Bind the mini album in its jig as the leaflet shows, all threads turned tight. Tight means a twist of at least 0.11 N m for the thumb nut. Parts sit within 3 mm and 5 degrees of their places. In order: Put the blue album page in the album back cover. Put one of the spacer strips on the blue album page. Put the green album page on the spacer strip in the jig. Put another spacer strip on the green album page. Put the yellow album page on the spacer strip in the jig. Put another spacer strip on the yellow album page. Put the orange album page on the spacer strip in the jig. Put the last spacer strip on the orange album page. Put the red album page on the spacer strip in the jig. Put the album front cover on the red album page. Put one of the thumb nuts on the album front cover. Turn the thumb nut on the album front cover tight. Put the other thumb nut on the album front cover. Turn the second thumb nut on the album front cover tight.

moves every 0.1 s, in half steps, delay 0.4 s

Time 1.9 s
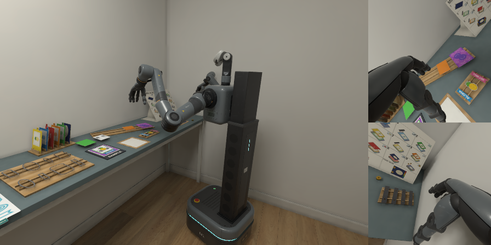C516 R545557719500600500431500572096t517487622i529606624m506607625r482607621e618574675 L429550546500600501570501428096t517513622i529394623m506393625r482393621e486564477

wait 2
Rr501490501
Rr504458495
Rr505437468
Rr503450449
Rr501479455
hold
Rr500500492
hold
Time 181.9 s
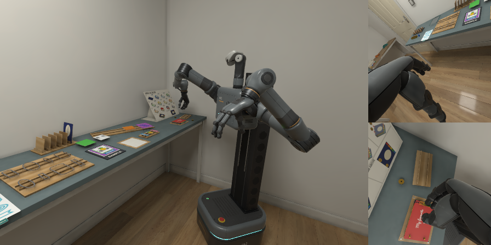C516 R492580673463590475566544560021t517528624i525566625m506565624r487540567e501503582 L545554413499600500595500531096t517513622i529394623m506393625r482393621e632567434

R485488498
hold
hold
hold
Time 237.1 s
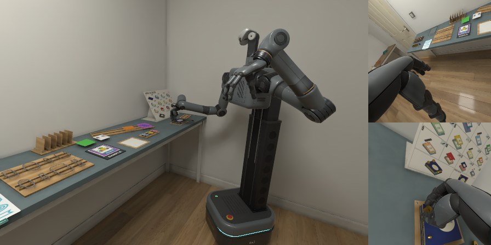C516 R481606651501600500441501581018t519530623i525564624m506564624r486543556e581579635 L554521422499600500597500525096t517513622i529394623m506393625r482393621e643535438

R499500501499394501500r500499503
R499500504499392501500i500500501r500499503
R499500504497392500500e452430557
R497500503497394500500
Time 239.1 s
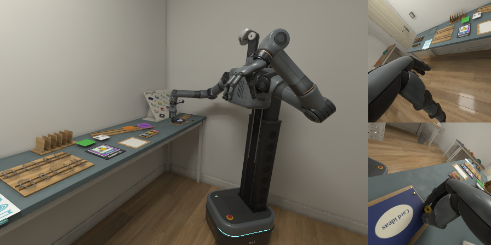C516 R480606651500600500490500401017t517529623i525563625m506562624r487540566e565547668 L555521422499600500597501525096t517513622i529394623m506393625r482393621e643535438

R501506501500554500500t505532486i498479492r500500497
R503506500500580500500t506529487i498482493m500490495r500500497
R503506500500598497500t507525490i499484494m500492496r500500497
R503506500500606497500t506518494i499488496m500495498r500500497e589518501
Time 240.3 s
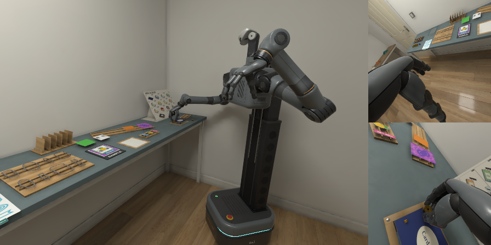C516 R481606652501600499400501508013t516531623i525562625m506559623r487541557e593563660 L555521422499600500597501525096t517513622i529394623m506393625r482393621e643535438

R503504503503608497500t504517494m500488495r500501500
R504504501501592499500t502521492i499492497m500486494 L500498503
R503504500500572497500t500520492e440510452
R504504499500542497500i499491497m500486494
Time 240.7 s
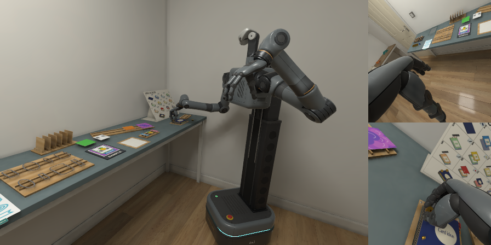C516 R480607651500600499428501570010t518534622i524557624m506563624r486542556e588574646 L555521421500600500597500525096t517513622i529394623m506393625r482393621e643535438

Rt500519493
Rt499518493i499492497m500487495
Rt499516494i499493497m500489496
Rt499512496i500495498m500492497
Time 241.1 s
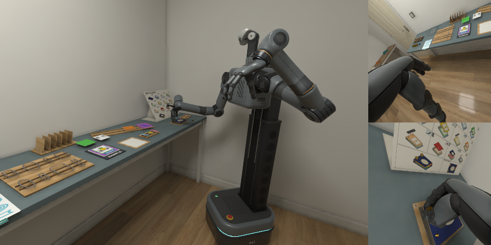C516 R480607651500600500482500598008t520535622i524556624m506562624r486543556e573579631 L554521422500600500597500525096t517513622i529394623m506393625r482393621e643535438

Rt500504499i500498500m500497499
R506502500499496499500t500499500i500500501m500501500
R507500501499474499500t500499500i500501500
R507500501500448500500t500498500i500501500m500501500
R507500501500422500500t500498500i500502499m500502500
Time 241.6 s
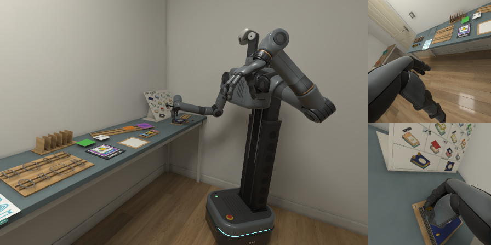C516 R480607651500600500483500599010t520534623i524557624m506563624r486543556e572579631 L554521422500600500597500525096t517513622i529394623m506393625r482393621e642535438

R506500503500402500500t499496500i501506500m500505500r500499502e577472576
R504500501499394501500t497495500i501508499r500499505
R501498501499392501500t496495501i501508500m500501500r500499505
R501498501497392503500t497498500r500499505
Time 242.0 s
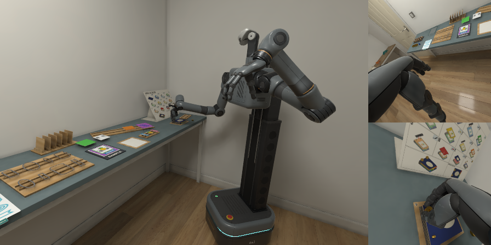C516 R480606651500600500457500590014t521532623i525560625m506564624r486543556e577578635 L554521422500600500597500525096t517513622i529394623m506393625r482393621e642535438

R501500501497390503500t499499500i500501500r500499505
R500500503499392501500i500499500r500499504
R500500503497392500500t500501500i500501500r500499503
R499500501497392500500t500506499i500499500m500497499r500499500e451430553
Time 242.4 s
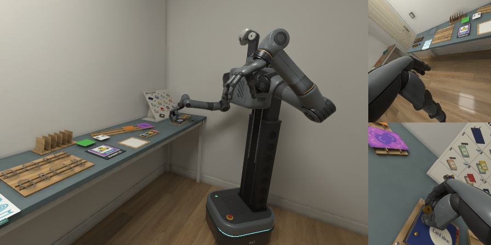C516 R481606652501600500403501525026t517526623i526569624m506568624r487542562e593567655 L554521422499600500597501525096t517513622i529394623m506393625r482393621e642535438

R497498500496392501500t500512497i500496499m500493497r500500497
R500498497496392501500t501516495i499492498m500490496
R504498493496394501500t501511497i500494499m500492497r500500497
R507500490497408500500t500505499m500495499r500500497
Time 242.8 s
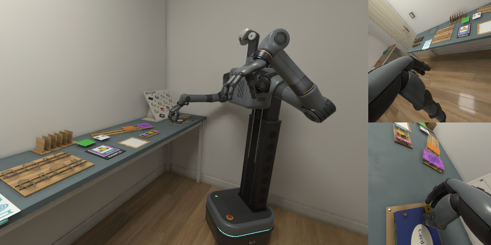C516 R481606652501600501414502448025t517528623i526569624m506569625r487540566e588550671 L554521422499600500597501525096t517513622i529394623m506393625r482393621e642535438

R513502490499430499500t499501501i500497500m500498500
R517502491499458496500t497497502m500502501r500500497
R510500496t501496501i500499500
Rt503495501i500503500m500504501r500501499
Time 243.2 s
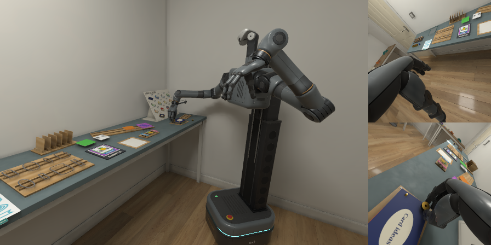C516 R478606653499600500472500404011t519538620i525567624m506562623r487540562e569546670 L554521422500600500597500525096t517513622i529394623m506393625r482393621e642535437

R501502499500500500500t502497501r500501502
Rt501496501i500501501m500504501r500500507
Rt500502501i500499501m500498501r500499507
R500502500t500505500i500496500m500496500
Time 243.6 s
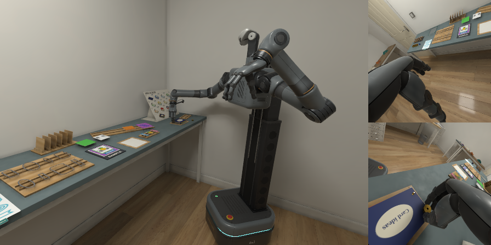C516 R480606652501600500490500401019t516530623i525566624m506564624r487541559e565546669 L555521422499600500597501525096t517513622i529394623m506393625r482393621e642535438

Ri499494500m500495500
R500504500t500501500i499494500m500496500
R500506500t500507498i500498499m500498499
Rt502519494i500493497m500493497r500500498
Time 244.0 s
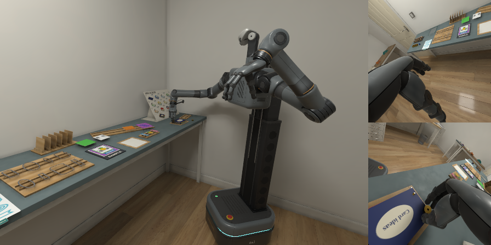C516 R480606651501600500490500400021t517529624i525567625m506565625r487540566e565546669 L554521422499600500597501525096t517513622i529394623m506393625r482393621e642535437

R500508500500504500500t503528489i499489496m500489495r500500497
R500506500500528500500i499488496r500500497
R501506499500554500500t504526490i499487496m500489495r500500497 L500500500
R503506500499580499500t504524491m500491496r500500497
R503506500499598499500t505520493i499489496m500494497r500500497
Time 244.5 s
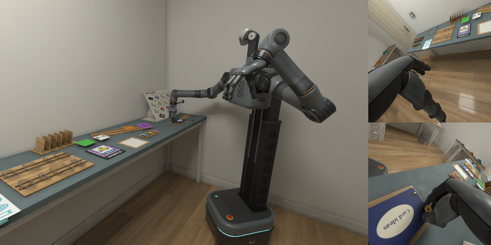C516 R480606652501600500490500401014t517532623i525563624m506561624r487540566e565546669 L554521422499600500597501525096t517513622i529394623m506393625r482393621e642535438

R503508500501604499500t505518494m500495498r500500497e588510505
R504508499501604499500t505516495i499490497m500496498r500500497e578522492
R503506497500604500500e563544473
R501506496499602501500t505517494i499489497m500495498r500501498
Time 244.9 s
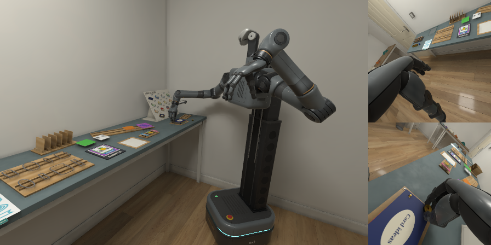C516 R480606652501600500455500411010t515534623i525563624m506558623r487540562e575547671 L554521422499600500597501525096t517513622i529394623m506393625r482393621e642535438

R499506496499604501500
R499506496500608500500
R497506497501610499500i499491497r500501499
R497506497501610499500
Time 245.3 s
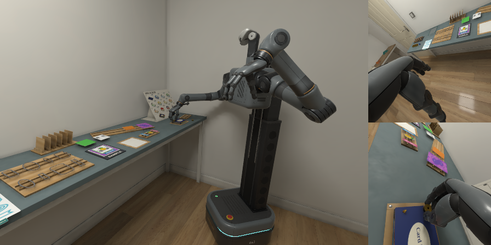C516 R481606652502600501406502466011t515534623i525564624m506559623r487540558e590551670 L555521422499600500597501525096t517513622i529394623m506393625r482393621e643535438

R497506497503608497500
R496506499503606497500t505518494i499489497r500501500
R496506499503594497500
R496504499501576499500t506520493
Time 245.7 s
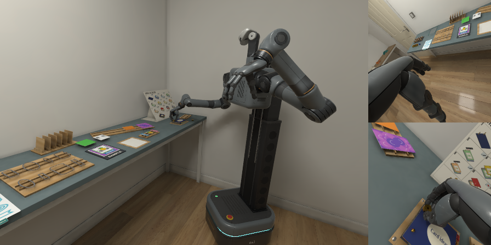C516 R481606652501600499409501542011t516534623i525564624m506559623r487541557e592568654 L555521422499600500597501525096t517513622i529394623m506393625r482393621e643535438

R496504499501548499500
Rt505519494i499491497m500496498
hold
Rt505517494
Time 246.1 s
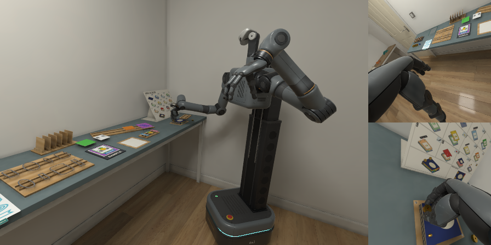C516 R481606651500600499469501595011t516533623i525563624m506558623r486543557e575578635 L555521422499600500597501525096t517513622i529394623m506393625r482393621e643535438

Rt504514495i499491497m500497498
Rt502506498i500496499m500499499
Rt500499500i500501500m500500501
R499502501500480500500t500499500m500501500e516496521
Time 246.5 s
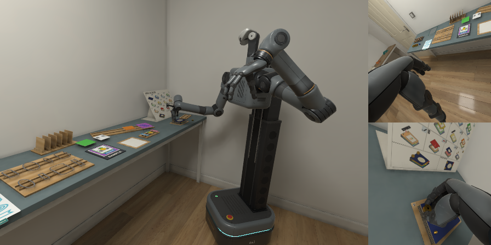C516 R481606651500600500483500599011t516534623i525564624m506559623r486543557e573578633 L555521422499600500597501525096t517513622i529394623m506393625r482393621e643535438

R499500501500452500500t500499500i500502500m500502500
R499500501499424501500t500499500i500503500m500502500
R500498500499404501500t500497500i500505500m500504500
R501496501499394501500t500497500e571458582
R501498501499394501500i500501500m500503499
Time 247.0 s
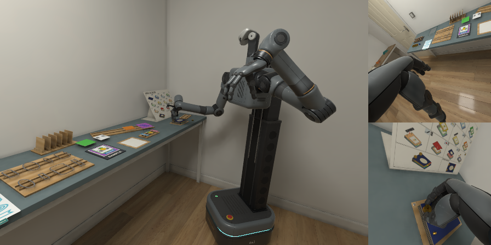C516 R481606651501600500473500596015t516531623i525565624m506560624r486543557e574578634 L554521422499600500597501525096t517513622i529394623m506393625r482393621e643535438

R501498501499392501500t500498500i500498500m500502500r500500501
R501500501499392501500r500499505
R500498503497394503500t501498500m500502501r500499505
R499498504496394501500r500499505
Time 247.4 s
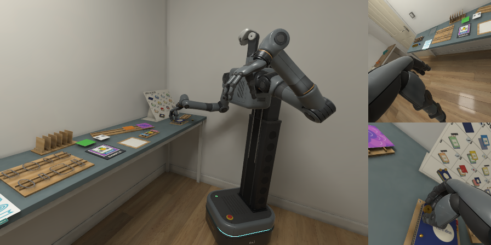C516 R481606651501600500417501555023t516528623i526570624m506564624r486543557e588573648 L554521422499600500597501525096t517513622i529394623m506393625r482393621e642535438

R499500504497396500500r500499504e454422553
R499500504499398501500r500499503
R499498501499396501500r500499502
R497498500499394501500
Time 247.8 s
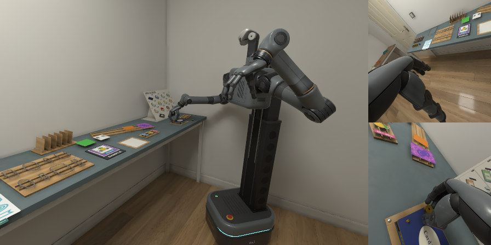C516 R481606651501600500405501469025t517526623i525568624m506567624r487542562e591552670 L555521422499600500597501525096t517513622i529394623m506393625r482393621e642535438

R497496500497404500500r500500501
R497496500497422500500
R499498501497450500500r500500501
R500498500
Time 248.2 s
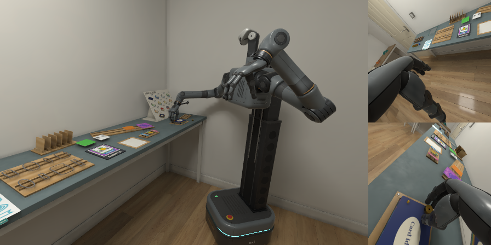C516 R481606652501600501444501417025t517526623i525568624m506567624r487540565e581545673 L555521422499600500597501525096t517513622i529394623m506393625r482393621e643535438

R501498499500496500500r500500501
hold
hold
R499502501t500504500i500497500m500496500
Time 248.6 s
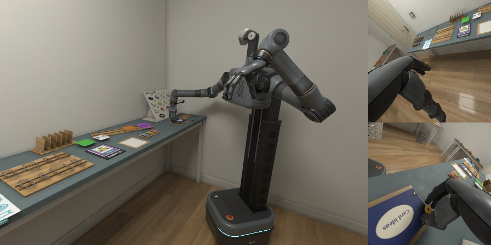C516 R480606651500600499489499401025t517526623i525568624m506567624r487540566e565544670 L554521422499600500597500525096t517513622i529394623m506393625r482393621e643535438

R500504500
R500504500t500504500i500497500m500496500
R500504500t500503500i500497500m500496500
Rt500503500i500497500
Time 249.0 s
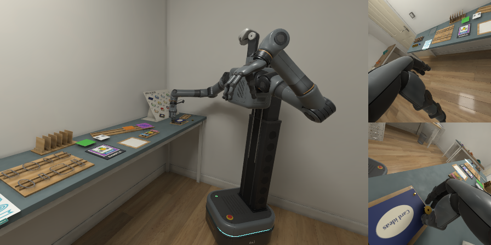C516 R480606652500600500490500401024t517527623i525567624m506566624r487540567e565544670 L554521422499600500597501525096t517513622i529394623m506393625r482393621e643535438

Rt500504500i500496500m500501500
R501506501500518497500t500509497i500497499m500496498r500500499
R501506501500546497500t502523491i499490496m500489495r500500497
R503506500500574500500t504533485i499484494m500484493
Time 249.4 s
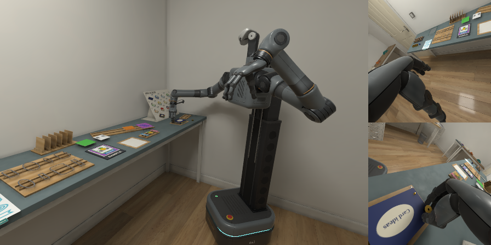C516 R480606652500600500490500401017t517530623i525564624m506562625r487540567e565545669 L555521422499600500597501525096t517513622i529394623m506393625r482393621e643535438

R503504500500594500500t505531486r500500497
R503506500500602500500t506531486i499483494m500485493r500500497
R503506500500600500500t506529487r500500497e576512502
R501506499500598500500t505523491i499487496m500488495r500500497
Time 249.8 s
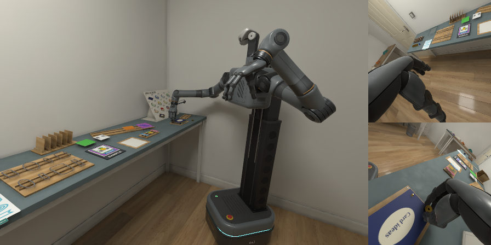C516 R480607652501600500460501408011t516534622i525562624m506560624r487540564e573545672 L554521422499600500597501525096t517513622i529394623m506393625r482393621e643535438

R501504499500598500500t504522492i499488496r500500497e551558466
R501504499500600500500t503516495i499491497m500492497
R500504497500604500500t503515495m500493497r500501498
R500504497501606499500r500501498
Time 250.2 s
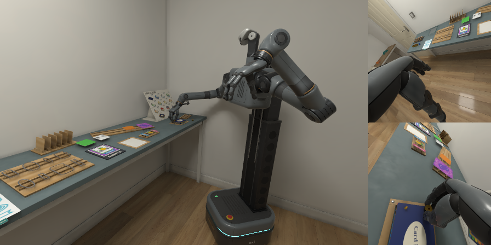C516 R481606652501600500409501459011t516534622i525562624m506560624r487541561e589547673 L555521422499600500597501525096t517513622i529394623m506393625r482393621e643535438

R499504499501608499500
R499504499501608499500t503519493i499490496m500491496r500501499
R499504499501608499500t503521492i499489496
R499504499503602497500t503522492m500490496
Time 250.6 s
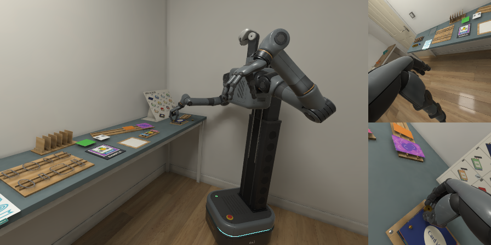C516 R481606651501600499403501524012t517533623i525562624m506560624r487541558e593560663 L555521422499600500597501525096t517513622i529394623m506393625r482393621e642535438

R500504500503586497500t504524490i499488496m500489495r500501500
R500504500503562497500
R500502500501532499500
Rt504523491
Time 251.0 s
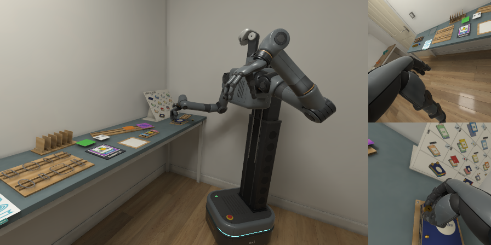C516 R481607651500600499456501590012t517533623i525562624m506560624r486542557e580576642 L555521422499600500597501525096t517513622i529394623m506393625r482393621e642535438

hold
Rt503522492m500490496
hold
Rt502513496i499493498m500494498
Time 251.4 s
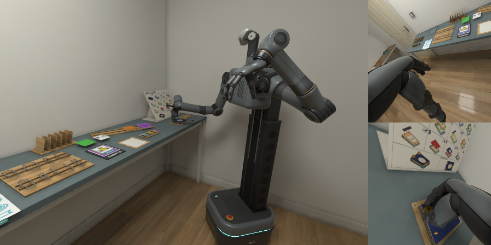C516 R481607651500600500483500599011t517534623i525562624m506560624r486543557e573578635 L554521422499600500597501525096t517513622i529394623m506393625r482393621e642535438

Rt500502500i500499500m500499500
R500500500500490500500t500499500i500501500m500501500e507496513
R501500501500466500500i500502500m500502500e528490531
R501500501499440499500t500499499m500502499
R504498501497414500500t500498500i500502500m500503500
R504498501499400501500t500497500i500504500m500504500e577462576
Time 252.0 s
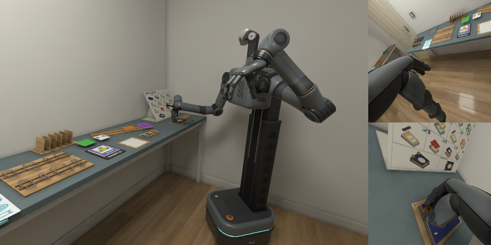C516 R481606651500600500482500598014t517532623i525563624m506560624r486543557e573577636 L554521422499600500597501525096t517513622i529394623m506393625r482393621e642535438

R503498503499394501500t500497500
R500498503497392503500t500499500m500501500
R500498503497394503500
R500498503497394503500i500499500
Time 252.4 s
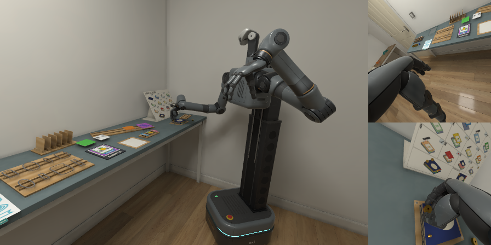C516 R481606651501600500444501583018t517530623i525565624m506563624r486543557e582574645 L554521422499600500597500525096t517513622i529394623m506393625r482393621e643535438

R499498504499396501500t500499500m500501500r500499501
R497500506499400501500i500499500r500499504
R496498504497400500500r500499504e445434538
R494498503497402500500i500499500
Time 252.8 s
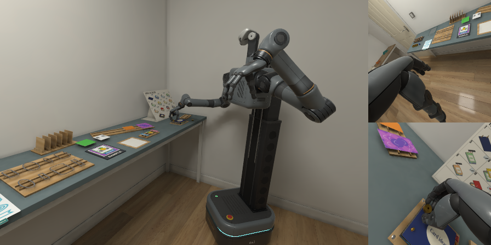C516 R481606652501600500400501509023t517528623i525568624m506565624r486543557e594557666 L554521422499600500597501525096t517513622i529394623m506393625r482393621e643535438

R494498500496398501500t499499500
R496496499497398503500i500499500
R496496499499410501500t499499500
R497496500497430500500i500499500
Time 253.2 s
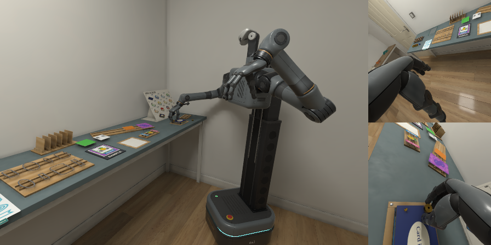C516 R481606652502600501421502438023t518527623i525568624m506566624r487542560e583543674 L555521422499600500597501525096t517513622i529394623m506393625r482393621e642535438

R499496499499460499500i500500501m500501500r500499503
Ri500501500r500499504
Ri500501500r500499504
R501500501r500499503
